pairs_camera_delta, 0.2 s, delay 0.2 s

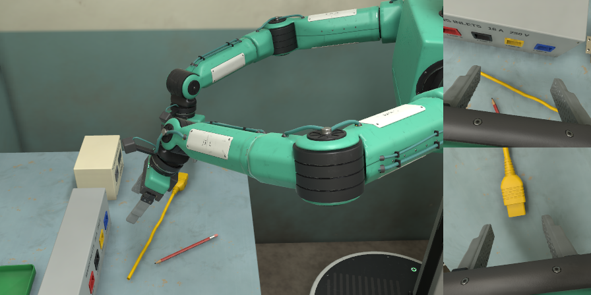R -109 22 1427, -4 91 41, -96 -15 22, 62. L -193 123 1139, -55 69 47, -3 -57 82, 90. Camera 1709, 0 -82 -57

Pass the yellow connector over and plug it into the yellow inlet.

R: position x=-9 y=+50 z=-3 rotation rx=-5.0 ry=-1.0 rz=+1.3 | L: position x=+6 y=-53 z=-34 rotation rx=-0.3 ry=+5.2 rz=+2.5
